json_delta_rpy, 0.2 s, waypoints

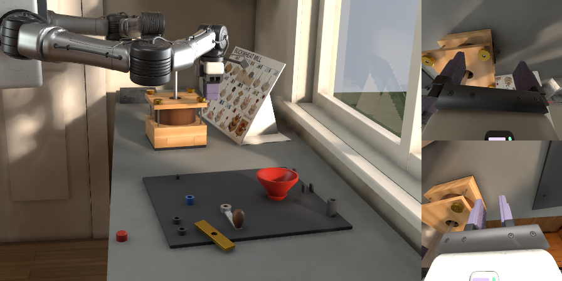R 566 -260 192, 0 0 -100, -14 -99 0, 28. L 440 -9 208, -4 1 -100, 37 93 -1, 94. Base. Camera -18 -1810 563, 34 89 -30, 94 -35 2

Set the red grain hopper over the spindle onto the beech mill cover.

{"right": {"position": {"x": 0.3, "y": -53.7, "z": -10.0}, "rotation": {"roll": 0.0, "pitch": 0.0, "yaw": 6.0}}, "left": {"position": {"x": 1.0, "y": 9.2, "z": 1.0}, "rotation": {"roll": 0.8, "pitch": 1.4, "yaw": 9.5}}, "base": {"forward": 0.1, "left": 0.0, "turn_left": 0.0}}
